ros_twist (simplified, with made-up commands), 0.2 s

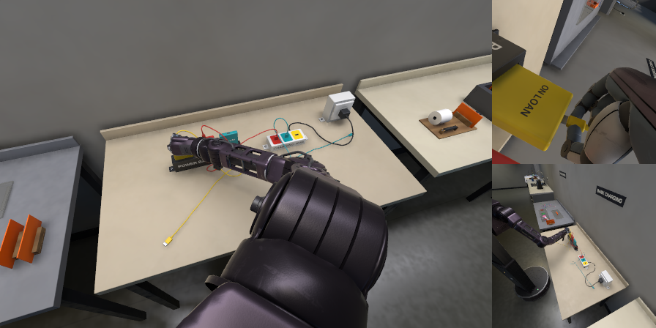R 546 -434 136, 75 -58 -32, 62 79 0, 0, tips 12 32 89, 15 48 91, 5 38 53, -9 36 47, -18 35 43. Base. Head -61 53. Camera 84 -66 718, 29 -53 -80, -88 -48 0

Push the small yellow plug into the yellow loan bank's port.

twist: {linear: {x: 0.002, y: 0.000, z: 0.002}, angular: {x: 0.11, y: -0.13, z: 0.01}}
gripper: {position: 0.000}
thumb: {thumb_x: 0.000, thumb_y: 0.000, thumb_z: 0.000}
index: {index_x: 0.000, index_y: 0.000, index_z: 0.000}
middle: {middle_x: 0.000, middle_y: 0.000, middle_z: 0.000}
ring: {ring_x: 0.000, ring_y: 0.000, ring_z: 0.000}
little: {little_x: 0.000, little_y: 0.000, little_z: 0.000}
cmd_vel: {linear: {x: 0.000, y: 0.000}, angular: {z: 0.00}}
head: {pan: 0.00, tilt: 0.00}
